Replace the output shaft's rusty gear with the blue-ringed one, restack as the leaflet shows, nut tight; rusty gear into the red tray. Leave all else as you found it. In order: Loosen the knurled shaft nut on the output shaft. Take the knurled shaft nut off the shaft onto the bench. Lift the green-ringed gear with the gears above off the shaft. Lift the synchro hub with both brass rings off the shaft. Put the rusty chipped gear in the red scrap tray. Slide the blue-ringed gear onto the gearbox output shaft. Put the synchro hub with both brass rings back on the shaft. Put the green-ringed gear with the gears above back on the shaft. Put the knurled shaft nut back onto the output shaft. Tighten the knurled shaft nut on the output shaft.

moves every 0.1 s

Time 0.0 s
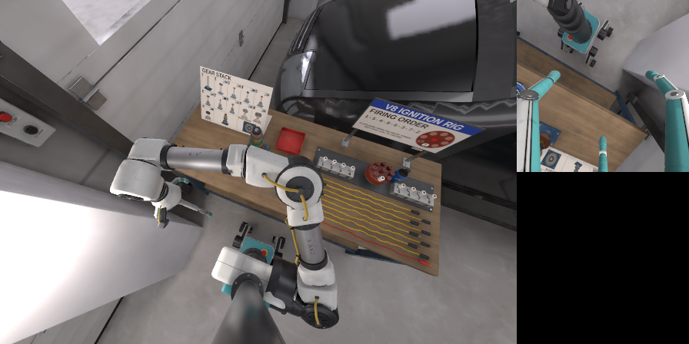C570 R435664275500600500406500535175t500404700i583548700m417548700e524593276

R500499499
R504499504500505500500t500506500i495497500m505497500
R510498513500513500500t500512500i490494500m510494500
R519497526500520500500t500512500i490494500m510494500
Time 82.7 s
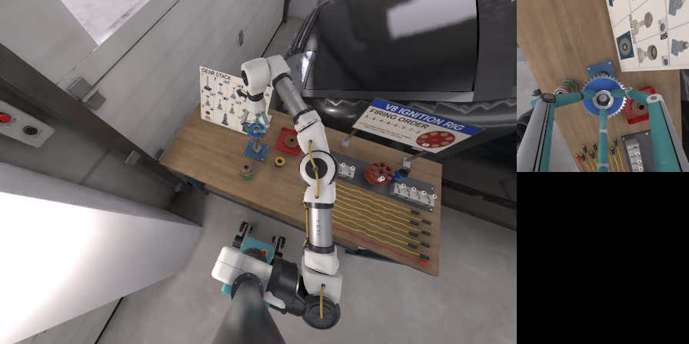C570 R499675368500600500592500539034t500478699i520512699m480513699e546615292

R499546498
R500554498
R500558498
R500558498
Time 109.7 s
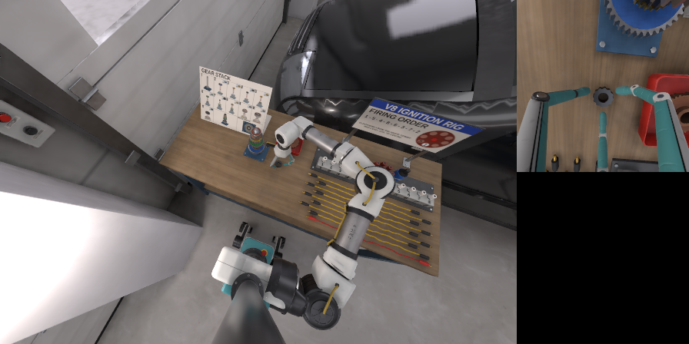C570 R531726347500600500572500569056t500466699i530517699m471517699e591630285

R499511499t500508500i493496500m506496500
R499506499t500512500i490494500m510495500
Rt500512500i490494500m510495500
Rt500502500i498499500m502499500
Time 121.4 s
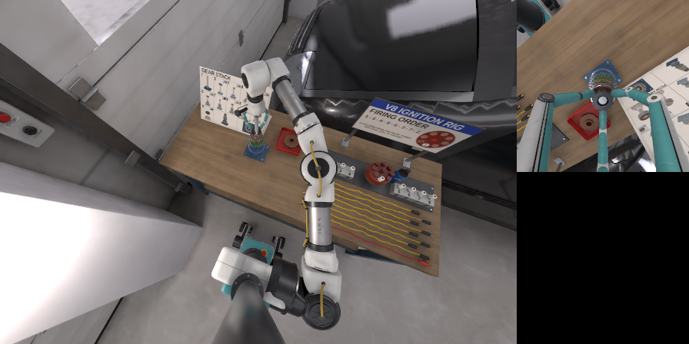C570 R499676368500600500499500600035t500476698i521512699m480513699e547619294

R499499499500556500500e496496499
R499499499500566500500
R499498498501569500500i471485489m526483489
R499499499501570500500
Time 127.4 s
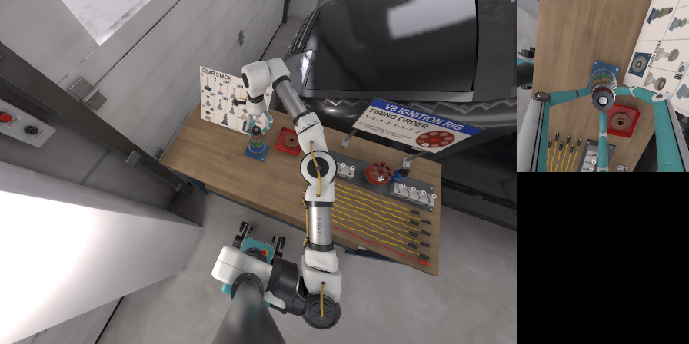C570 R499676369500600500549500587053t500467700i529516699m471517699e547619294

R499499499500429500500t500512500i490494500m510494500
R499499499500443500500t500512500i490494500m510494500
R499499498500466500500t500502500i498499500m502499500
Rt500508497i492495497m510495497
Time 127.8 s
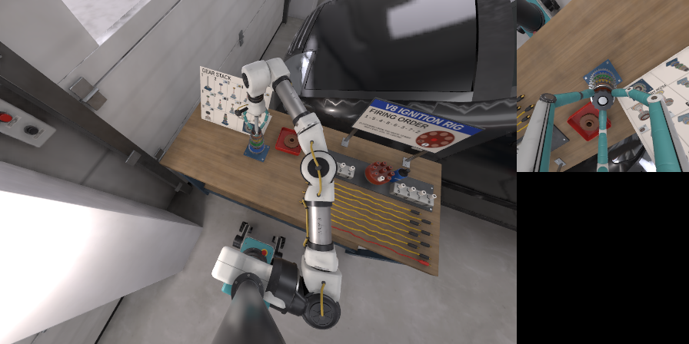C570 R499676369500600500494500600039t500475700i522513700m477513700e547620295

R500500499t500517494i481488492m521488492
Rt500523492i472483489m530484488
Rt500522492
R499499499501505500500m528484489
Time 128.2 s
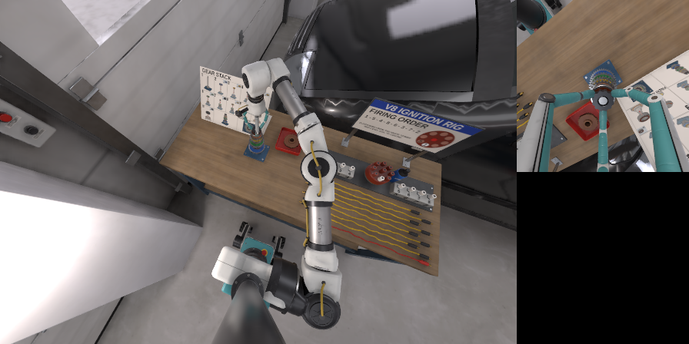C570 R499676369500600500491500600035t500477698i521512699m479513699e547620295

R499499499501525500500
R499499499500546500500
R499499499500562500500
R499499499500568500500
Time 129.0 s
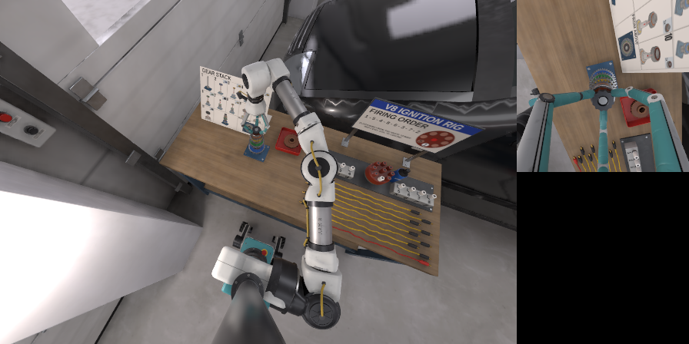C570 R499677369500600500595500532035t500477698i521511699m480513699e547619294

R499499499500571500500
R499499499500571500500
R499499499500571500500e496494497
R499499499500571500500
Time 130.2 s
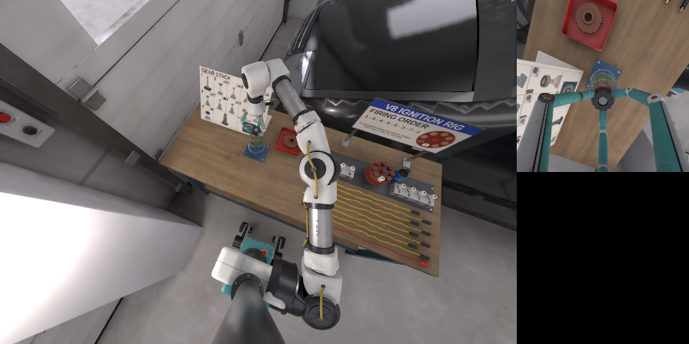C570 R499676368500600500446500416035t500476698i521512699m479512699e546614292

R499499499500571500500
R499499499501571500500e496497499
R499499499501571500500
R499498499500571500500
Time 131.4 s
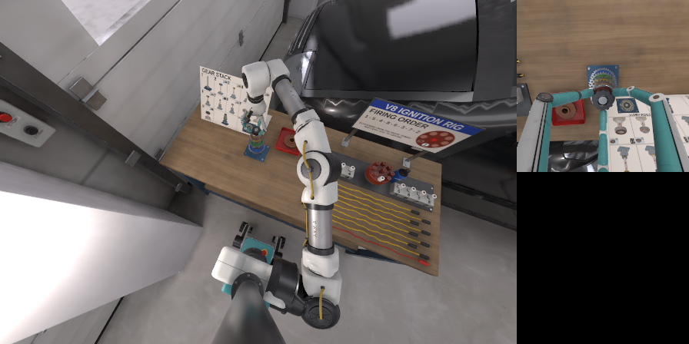C570 R499677369500600500441500581042t500473699i524514699m476514699e544612291

Rt500493500i505503500m495502500
Rt500495500
R499499498500493500500t500498501
R499499498500473500500m499501501
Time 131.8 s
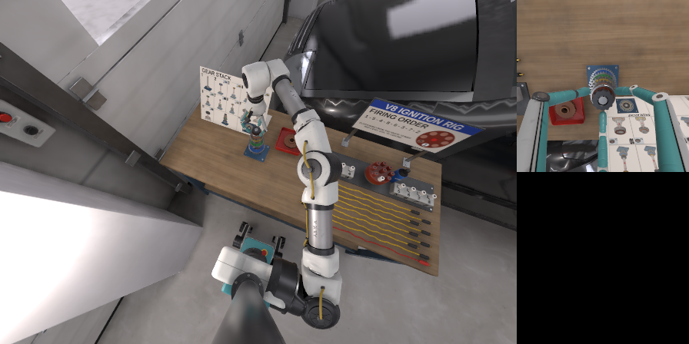C570 R499676369500600500440500580053t500467699i529516699m472516699e545612291

R499499499500452500500
R499500499500437500500e497505503
R499500499500431500500
R498499498500430499500
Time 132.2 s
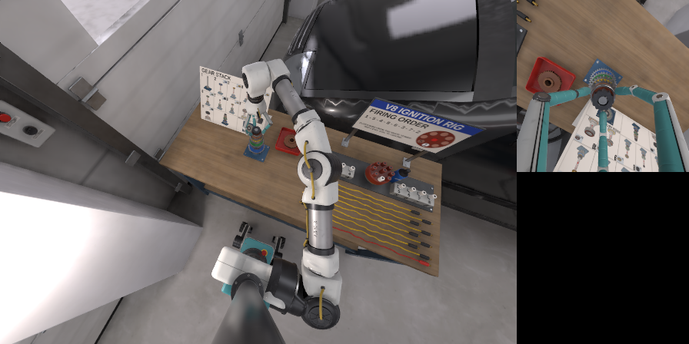C570 R499676369500600500402500519054t500467700i529516699m471517700e545612291

R499499498500429499500
R499499499500429500500
R499500499500429500500
R499499499500430500500
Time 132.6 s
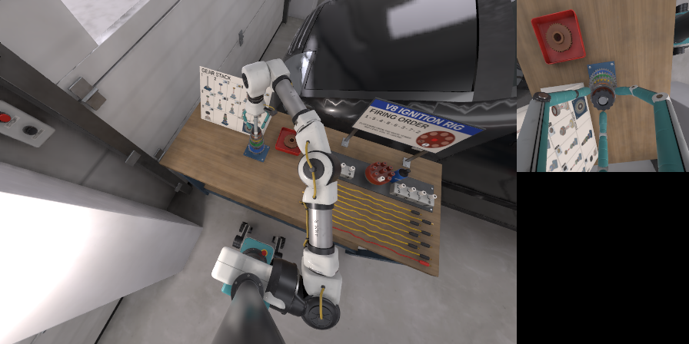C570 R499676369500600500419500441054t500467700i529516699m471517700e545613292

R499499499500430500500
R499499499500430499500
R499499499500429500500
R499499499500429500500
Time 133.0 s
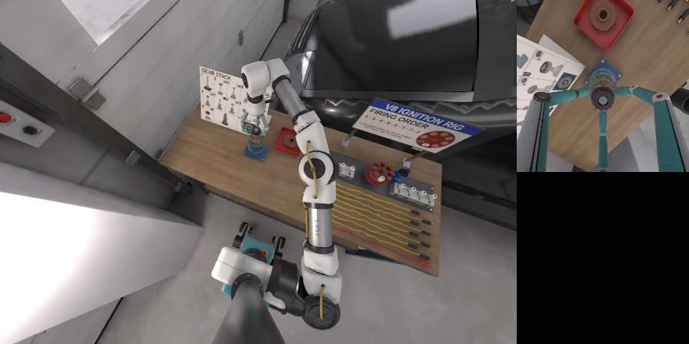C570 R499676369500600500488500401054t500467700i529516699m471517700e546615292

R499499498500429500500
R499499498500429500500
R499500499501429500500
R499499499501429500500
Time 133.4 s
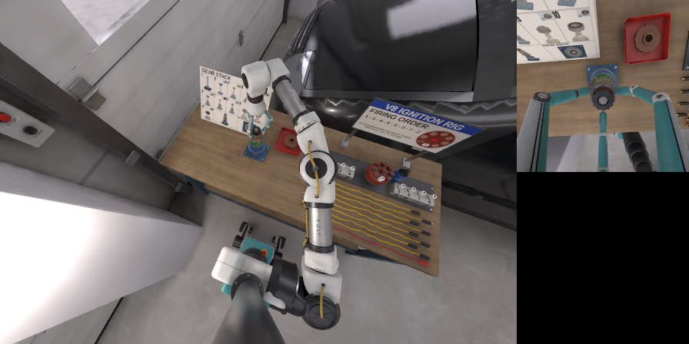C570 R499676369500600500564500423054t500467700i529516699m471517700e546617293

R499499499500430500500
R500499499500430500500
R499499499500430500500e498503501
R499499499500429500500
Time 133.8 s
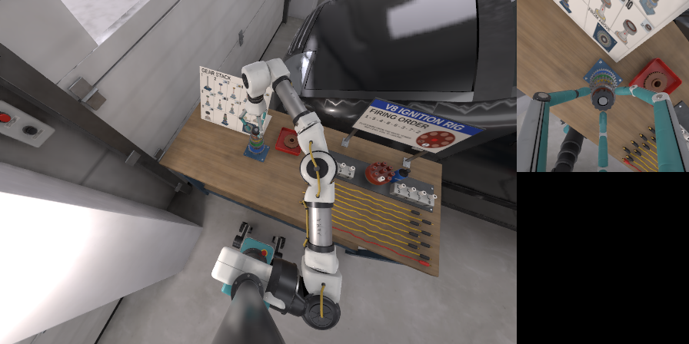C570 R499676369500600500599500484054t500467700i529516699m471517700e547618293

R499499498500429499500
R499499498500429500500
R499500498500429500500
R500499499500429500500
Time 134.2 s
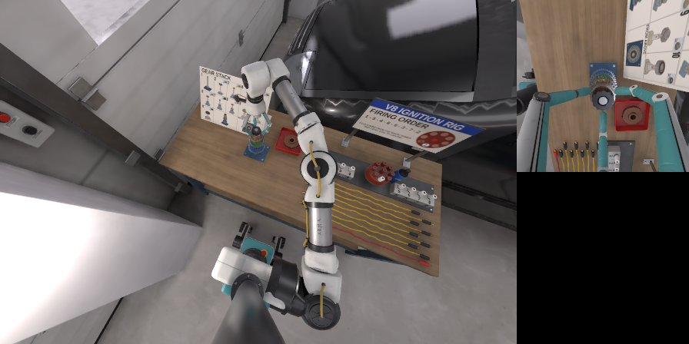C570 R499676368500600500579500562054t500467700i529516699m471517700e547618293

R499499499500429500500t500504500i497499501m504497500
R499499499500430500500t500510500i493496501m509494500
R499499499500436500500t500513500i490494501m511493500
R499499499500457500500t500502499i498499499m502499499
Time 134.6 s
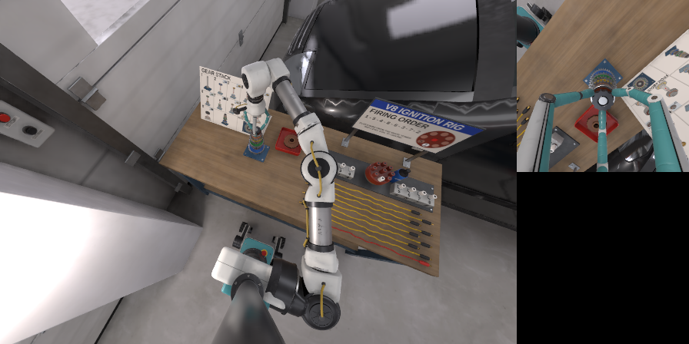C570 R499676368500600500502500600039t500475700i522513700m477512701e547619294

R499499499500478499500t500507497i491495496m511495496
Rt500514495i483490493m520490492
Rt500517495i480488493m523489492
Rt500519494i478487492m526488491
Rt500522493i473484490m529486489
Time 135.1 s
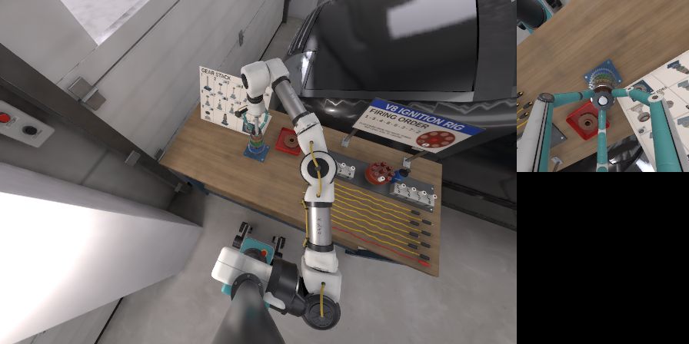C570 R499676368501600500491500600036t500476698i522512699m478511699e546619294

R499499499500516500500i472484489m530486488
R499498499501538500500
R499498499501558500500m530486489
R499498499501567500500m529486489
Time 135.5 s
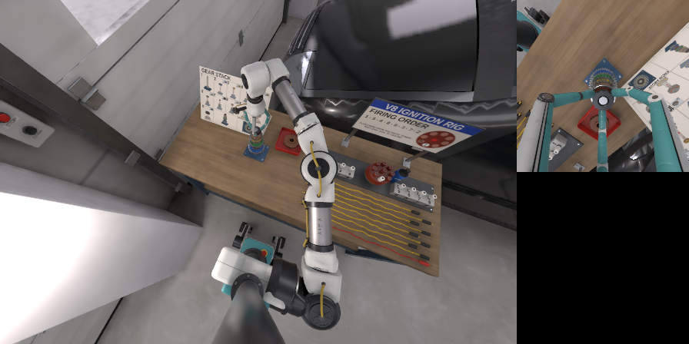C570 R499676368500600500524500597036t500476698i522512699m479511699e547619294

R499498499500570500500e496497500
R499498500500570501500
R499498500500571500500t500520494i472486490m528486490
R499499499501571500500i473488491m527486490
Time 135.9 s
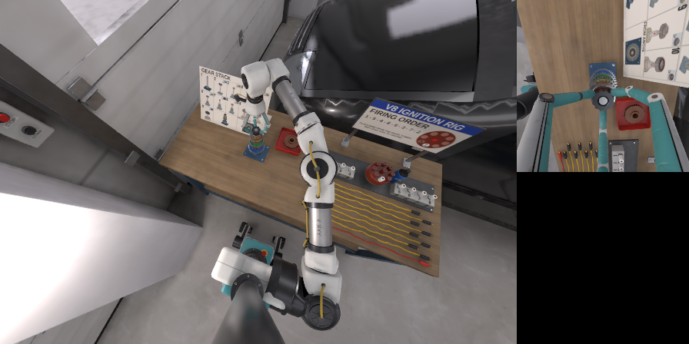C570 R499676368500600500587500549036t500476698i523510699m479512699e546617293

R499499499501571500500t500521493i470488489m528483488
R499498499501571500500
R500498499500571500500t500516495i475491492m523486491
R500498499500571500500t500515496i476492493m522487492
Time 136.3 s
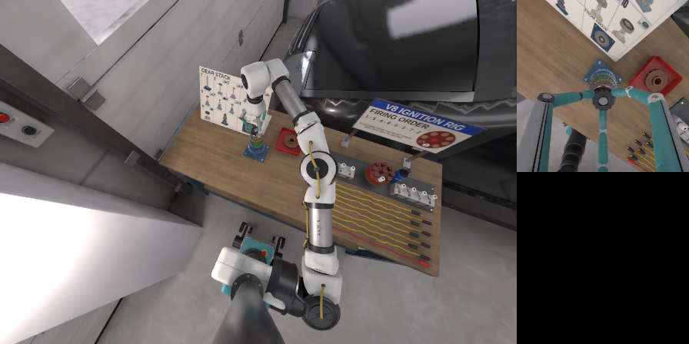C570 R499676368500600500595500469036t500477698i522511699m479512699e547616292

R500498499500571500500t500518495i473490491m525485490
R500498499500571500500t500521494i470488490m528483489
R500498498500571500500t500520494i471488490
R499498498500571500500t500514497i479492494m520488493
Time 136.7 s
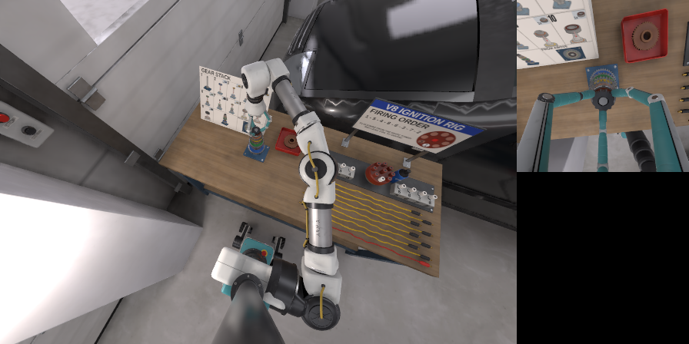C570 R499676368500600500542500409036t500477698i522512699m479512699e546616292

R499498498501571500500e497497499
R499498498501571500500
R499499498500571500500t500514496i478491493
R499499498500570500500
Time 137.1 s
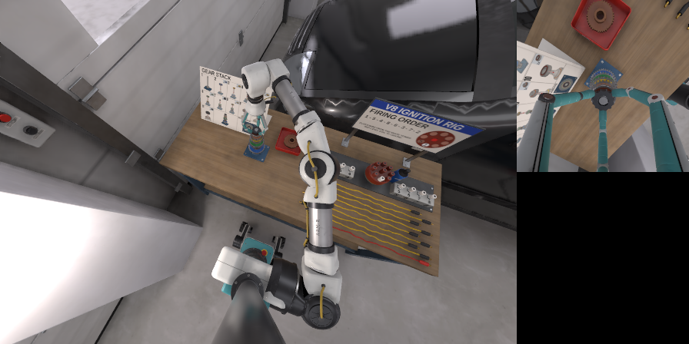C570 R499677369500600500462500407036t500476699i522513699m479512699e546615292

R499499498500570500500
R499498498500571500500
R499498498500571500500e495497498
R499498498500571500500
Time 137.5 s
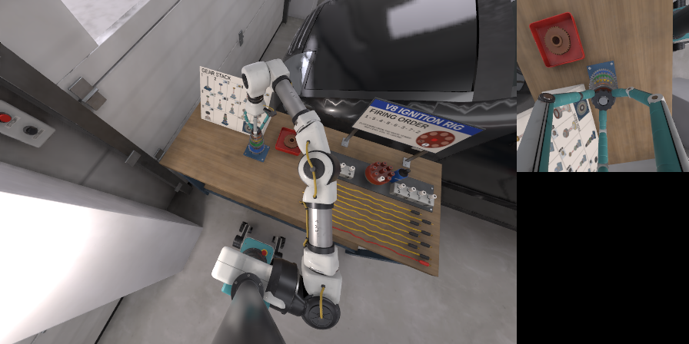C570 R499677369500600500407500464036t500476699i522513699m479512699e545614292

R498498498501571500500
R498498498501571500500t500513496i481492494m518489494
R499498498501571500500t500506499i491497498m508495498
R499498499500570501500t500501500i501500500m500501500
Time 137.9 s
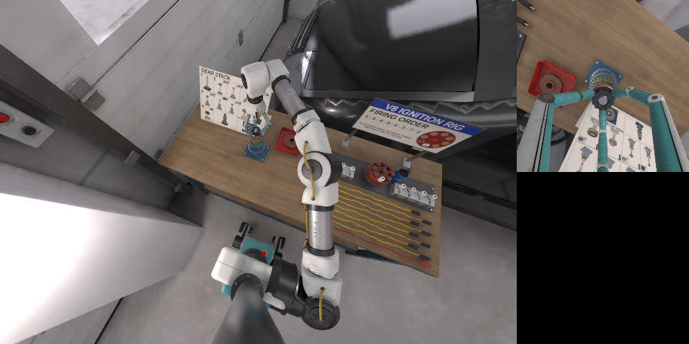C570 R499676368500600500410500544037t500476699i522513699m478512699e544611290

R499498499500554500500t500499500i501501500m499501500
R499499499500532500500t500499500i501501500m499501500
R499500499500514500500t500498500i502502500m498500500
Rt500496500i503502500m497501500
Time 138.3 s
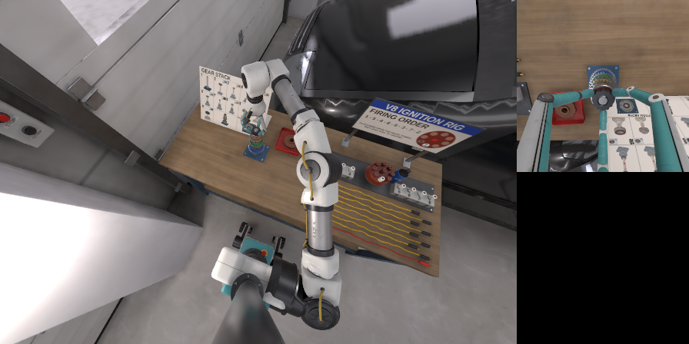C570 R499676368500600500440500580041t500474699i524513699m477514699e544610290

Rt500493500i505503500m495503500
R499499499m495503500
R499499499500498500500
R499499499500481500500
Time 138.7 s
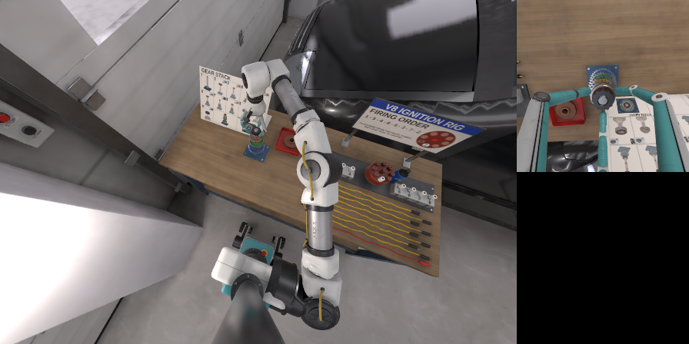C570 R499676368500600500441500581053t500467699i528516699m471517700e544611290

R499499499500459500500
R499499499500442500500
R499499499500433500500
R499499498500430499500
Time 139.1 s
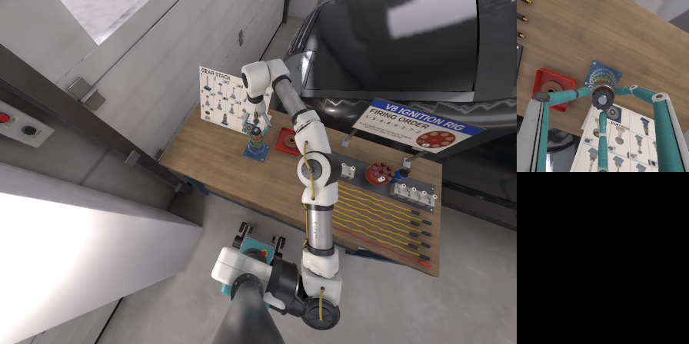C570 R499676368500600500407500537054t500467699i529516699m471517700e545612291

R499499498500429499500
R499499498500430500500
R499499499500430500500
R499499499500430500500e499505502
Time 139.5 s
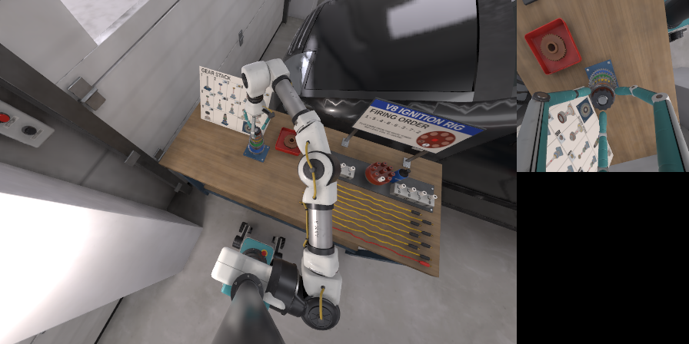C570 R499676368500600500409500458054t500467699i529516699m471517700e545614291

R499500499500429500500
R499499498500429500500
R499500498500429500500
R500500499501429500500
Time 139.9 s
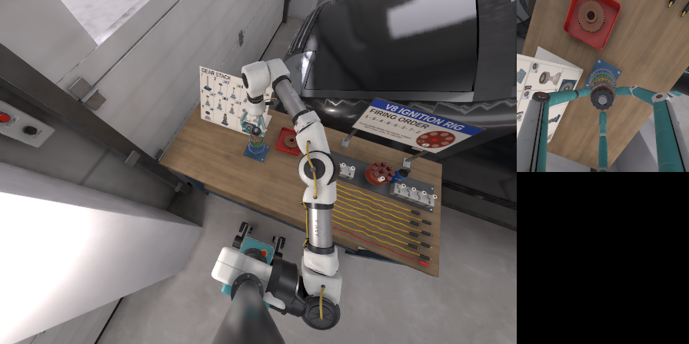C570 R499676368500600500470500405054t500467699i529516699m471517700e546615292

R499499499501429500500
R499499499501429500500
R499499499500430499500
R499499499500430499500
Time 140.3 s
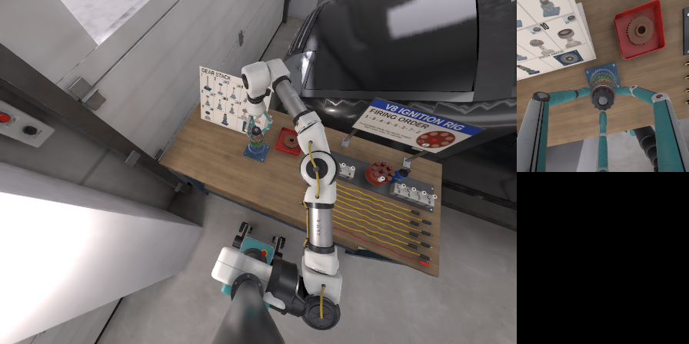C570 R499676368500600500549500413054t500467699i529516699m471517700e547616293

R499499499500430499500
R499499499500429500500
R499499499500429500500
R499499499500429500500e499503502
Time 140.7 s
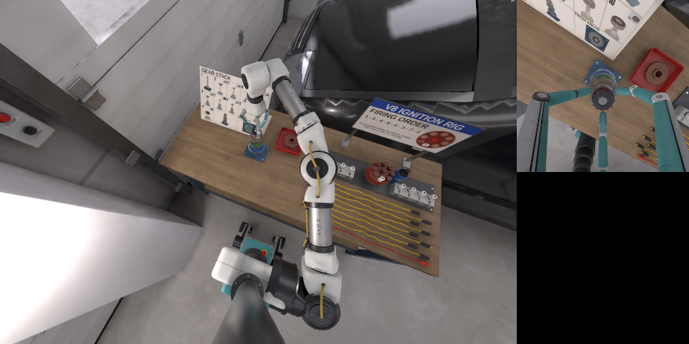C570 R499676368500600500597500476054t500467699i529516699m471517700e547618293

R499499498500429500500
R499499498500429500500
R499500498500429500500
R500500499500430500500
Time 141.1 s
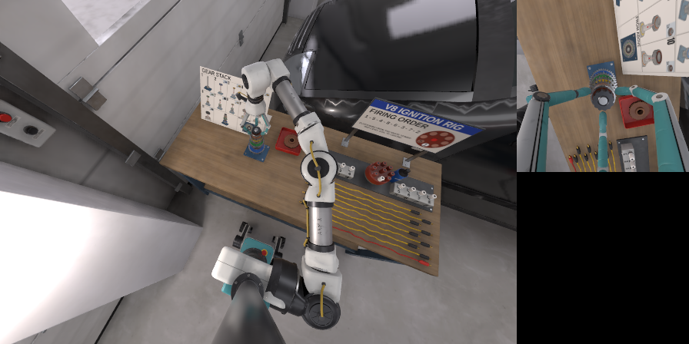C570 R499677369500600500583500555054t500467699i529516699m471517700e547618294

R500499499500430499500t500501500i499499500m501499500
R499498499500430499500t500506500i494497500m506496500
R499499499500431499500t500511500i490494500m510494500
R499499499500447500500t500511500i490494500m511494500
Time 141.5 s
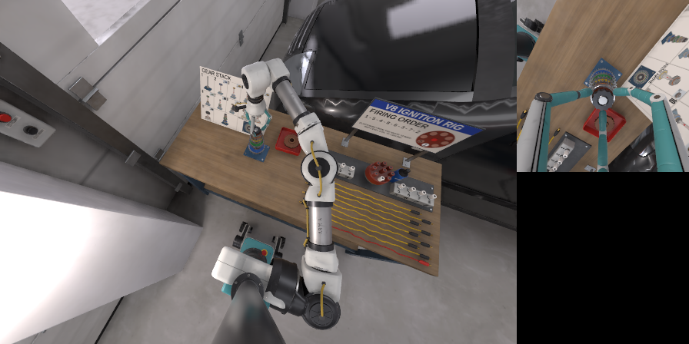C570 R499677369500600500517500599041t500473699i523513699m476513700e547619294

Rt500501500i497499500m503498500
R499500499500488500500t500508497i489493496m513494496
R499500499t500517494i478486491m523488491
Rt500523492i472482487m530485487
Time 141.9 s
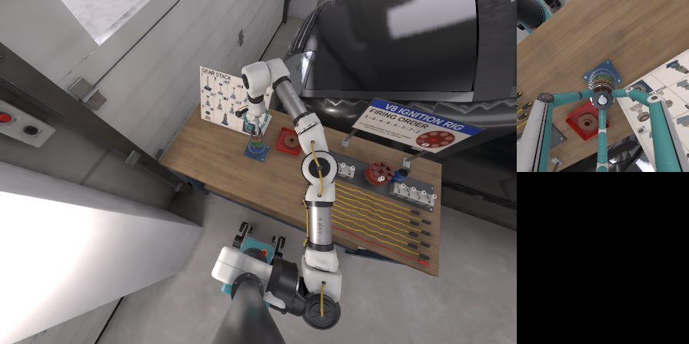C570 R499677369500600500491500600037t500475699i521513699m478511700e547620294

Ri473482488m529486488
R498499498500508500500t500515496i481486493m520491493
R498499499500529500500t500514496i482486493m519492493
R498499499500550500500
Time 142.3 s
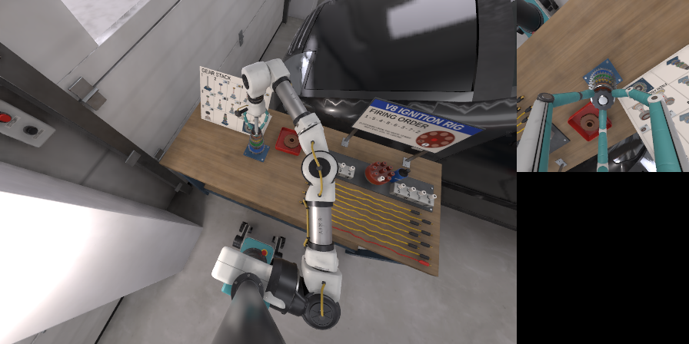C570 R499677369500600500501500600036t500476698i522512699m480513699e547620294

R498499499500564500500m519489493
R498499499500569500500t500517495i477487491m521487492e496498499
R498498499500571500500t500519495i473486490m523485491
R498498499500571500500t500521493i471485488m526483489
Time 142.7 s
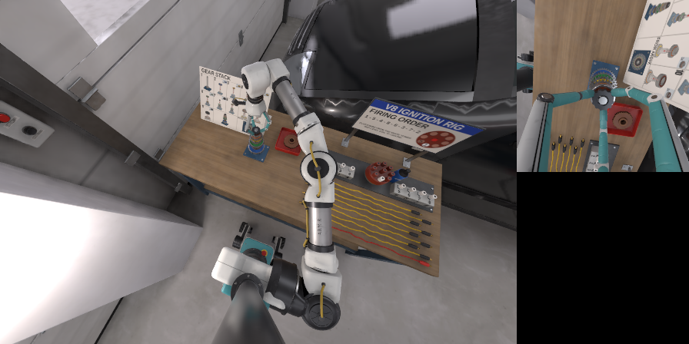C570 R499676368500600500570500571036t500476698i522511699m480513699e546618293

R498498499500571500500
R499498499500571500500
R499498499501571500500
R499498499501571500500
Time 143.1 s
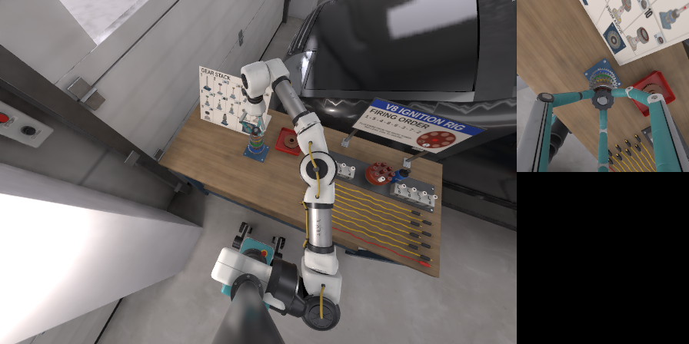C570 R499676368500600500600500508035t500476698i521512699m480512699e546617293

R499498499500572500500
R499498499500572500500
R499498499500571500500
R499498499500571500500e497498499
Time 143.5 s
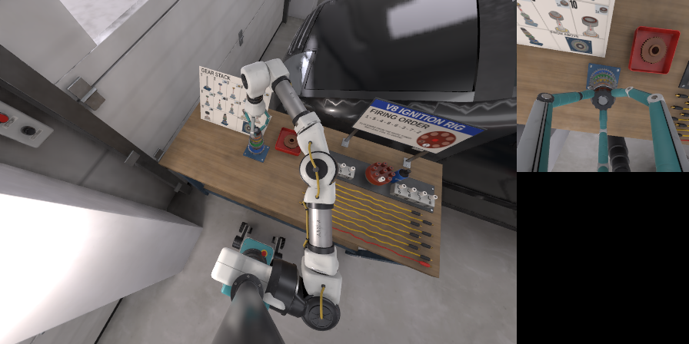C570 R499676368500600500566500425035t500476698i522512699m480513699e546616292

R499498499500571500500t500520494i471485488m526482489
R499498499500567500500
R499498499500558500500
R499498499501548500500
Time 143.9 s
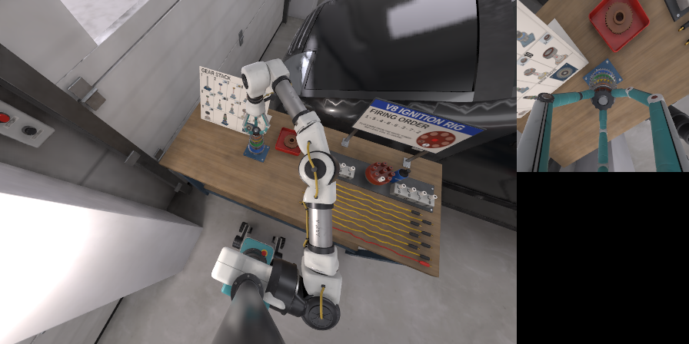C570 R499676368500600500494500400035t500476698i521512699m480512699e546615292

R499498499501541500500
R499498499500538500500
R500498499500538500500
R499498498500538500500
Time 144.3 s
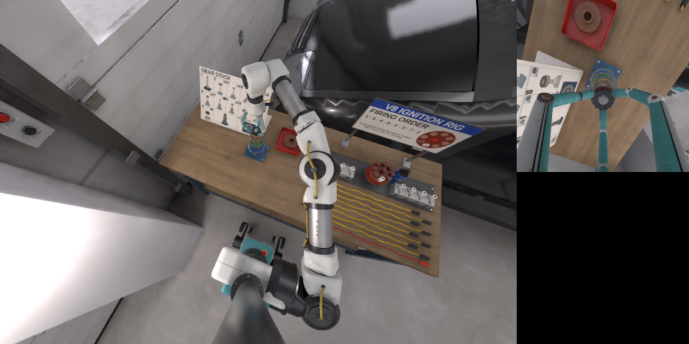C570 R499676368500600500455500411035t500476698i521512699m480512699e546615292

R499498498500538500500
R499498498500538500500
R499498498500538500500
R499498498500537500500
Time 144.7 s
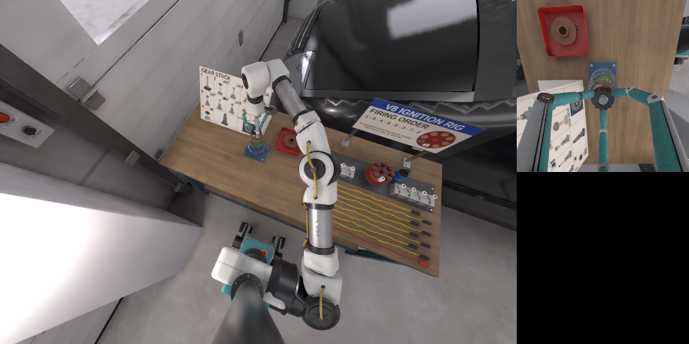C570 R499676368500600500418500443035t500476698i522511699m480513699e546614291

R499498498500537500500i470486488m524481489e496498499
R499498498500538500500i469488488m523479489
R499498498500538499500i467490488m522478489
R499498498500538500500i467492488m521476489
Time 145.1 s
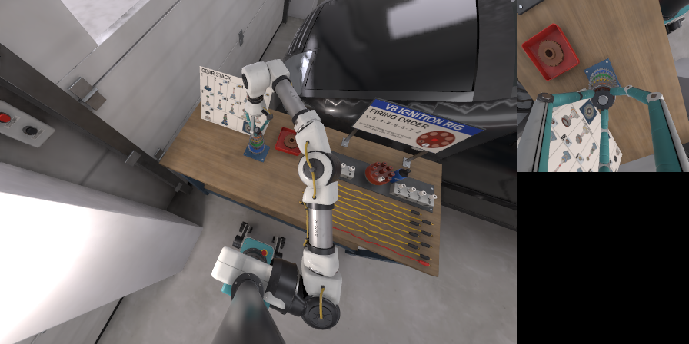C570 R499677368500600500403500478035t500476698i523508699m482515699e545613291

R499497498500538500500
R499497498501536500500i466494488m520474489
R499497498501529500500t501520494i466497489m518471489
R499498498500521500500t501520494i464500489m516468489
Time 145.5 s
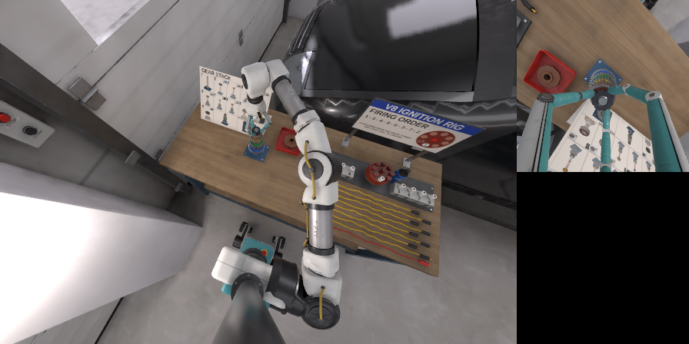C570 R499677368500600500403500522034t500476698i522503698m484518699e545612291

R500498500500516500500t501521494i466504490m516466488
R500498501500514500500t501521494i467506490m516464488
R500498501500514500500t501521494i466508490m515463488
R500498501500515500500
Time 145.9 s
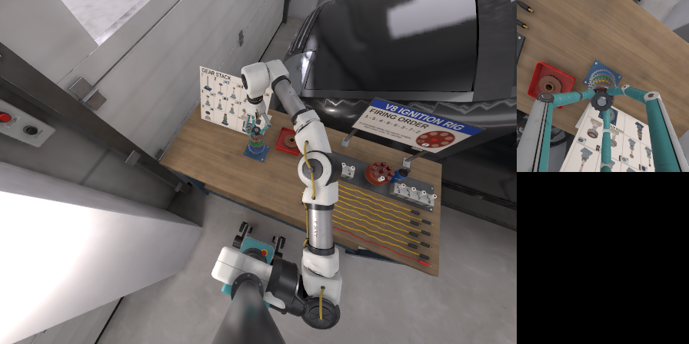C570 R499677368500600500407500537034t500476698i521503698m484519699e545612291

R499499499500498500500
hold
hold
hold
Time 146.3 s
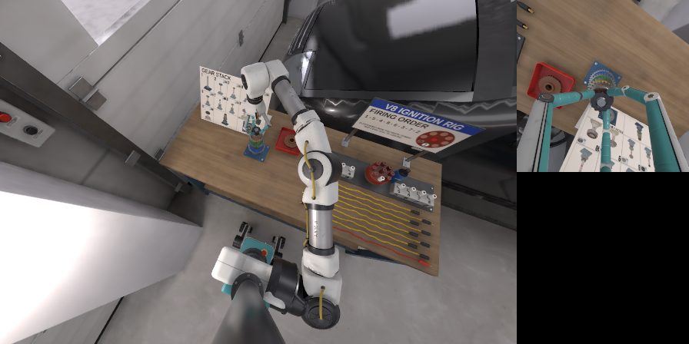C570 R499677368500600500406500535033t500476698i519504698m483519699e545612291

hold
Rt501514496i480501494m514477493
Rt500503499i495501499m503494499
Rt500499500i500501500m499500500
Rt500499500i501502500m498500500
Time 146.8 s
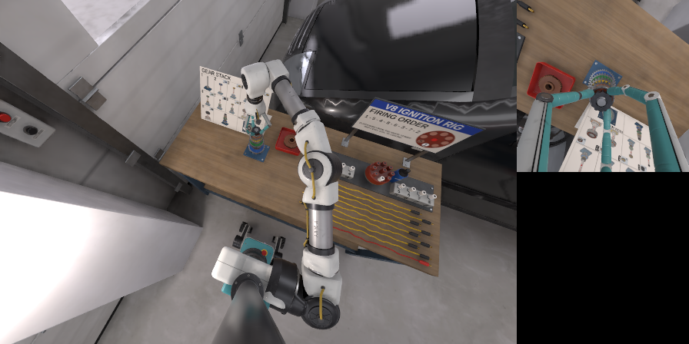C570 R499677368500600500406500535037t500474698i521504698m482520699e545612291

Rt500498500m497500500
Rt500498500i501502500m497500500
R499500499t500493500i507508500m492501500
Rt500491501i511513501m490500500
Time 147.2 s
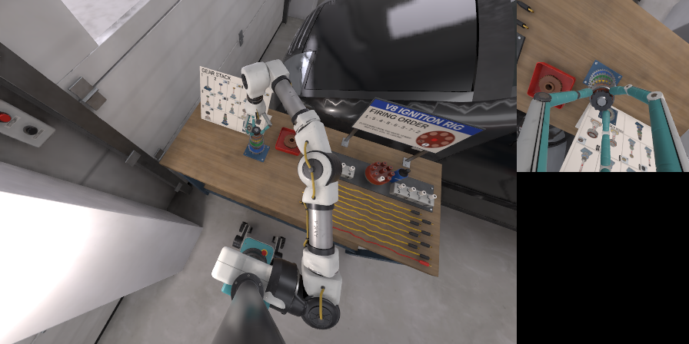C570 R499677368500600500407500536047t500469698i526509698m476521699e545612291

Rt500493501i509511501m491499500
Ri504506501m495498500
R499496499i500502500
R499487499
